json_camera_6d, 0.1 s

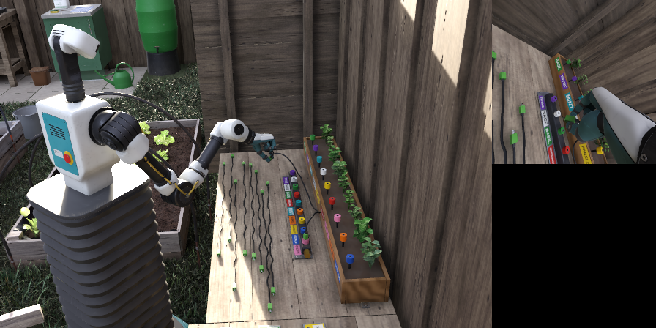R 95 -26 1963, 42 83 37, 66 -56 50, 0, tips 15 36 124, 16 58 125, 7 45 63, -10 42 56, -22 42 51. Base. Camera 1066, -6 -88 -47
{"arm": {"position": [0.095, -0.026, 1.963], "rotation": [-0.627, -0.032, 0.778, 0.656, -0.562, 0.505], "gripper": 0.000, "thumb": [0.015, 0.036, 0.124], "index": [0.016, 0.058, 0.125], "middle": [0.007, 0.045, 0.063], "ring": [-0.010, 0.042, 0.056], "little": [-0.022, 0.042, 0.051]}, "base": [0.000, 0.000, 0.000]}

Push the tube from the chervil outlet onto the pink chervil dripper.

{"arm": {"position": [0.095, -0.025, 1.961], "rotation": [-0.627, -0.034, 0.778, 0.656, -0.563, 0.503], "gripper": 0.000, "thumb": [0.019, 0.063, 0.112], "index": [0.021, 0.032, 0.113], "middle": [0.007, 0.045, 0.063], "ring": [-0.011, 0.042, 0.056], "little": [-0.022, 0.041, 0.051]}, "base": [-0.006, -0.007, -0.067]}
